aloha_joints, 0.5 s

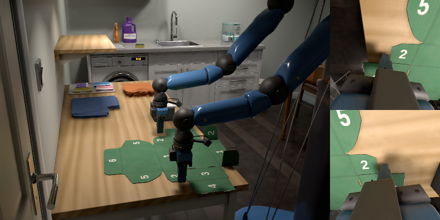R joints 0 34 47 0 -81 -4, 624 -213 25, 0 0 -100, 8 -100 0, 0. L joints -1 35 46 0 -81 -5, 626 209 25, 0 0 -100, -9 -100 0, 0. Torso joints 746. Base. Camera 881 1118 626, -19 -92 -34, -98 20 1
[-0.011, 0.608, 0.807, 0.002, -1.413, -0.082, 0.00, -0.004, 0.602, 0.820, 0.003, -1.422, -0.078, 0.00, 0.746, 0.000, 0.000, 0.000]

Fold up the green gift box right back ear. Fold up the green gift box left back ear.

[-0.011, 0.610, 0.802, 0.003, -1.408, -0.081, 0.00, -0.007, 0.607, 0.807, 0.002, -1.412, -0.075, 0.00, 0.746, 0.000, 0.000, 0.000]
